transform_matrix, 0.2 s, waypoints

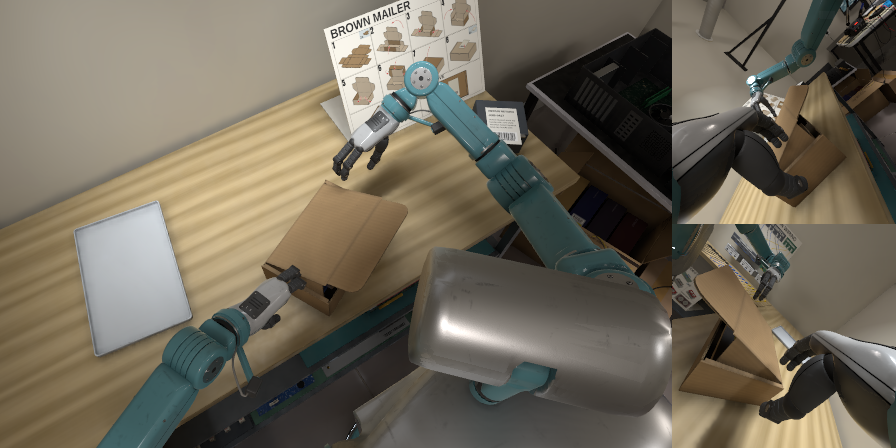R 599 -145 130, -1 32 -95, -5 95 32, 63, tips 15 8 124, 21 85 125, 4 86 125. L 412 126 132, 19 -33 -92, -35 86 -38, 59, tips 15 -9 124, 21 -84 125, 4 -83 125. Base. Camera 119 184 913, 43 -24 -87, -51 -86 -1
right matrix: -0.999 -0.051 -0.013 0.599 -0.053 0.946 0.319 -0.145 -0.004 0.319 -0.948 0.130; gripper: 0.063; thumb: 0.015 0.008 0.124; index: 0.021 0.085 0.125; middle: 0.004 0.086 0.125
left matrix: -0.919 -0.346 0.190 0.412 -0.392 0.858 -0.331 0.126 -0.049 -0.379 -0.924 0.132; gripper: 0.059; thumb: 0.015 -0.009 0.124; index: 0.021 -0.084 0.125; middle: 0.004 -0.083 0.125
base: 0.000 0.000 0.000

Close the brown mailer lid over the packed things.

right matrix: -0.996 -0.087 -0.028 0.592 -0.092 0.938 0.333 -0.188 -0.003 0.334 -0.943 0.120; thumb: 0.015 0.007 0.124
left matrix: -0.872 -0.459 0.172 0.416 -0.490 0.819 -0.299 0.152 -0.003 -0.345 -0.939 0.113; thumb: 0.016 -0.009 0.124
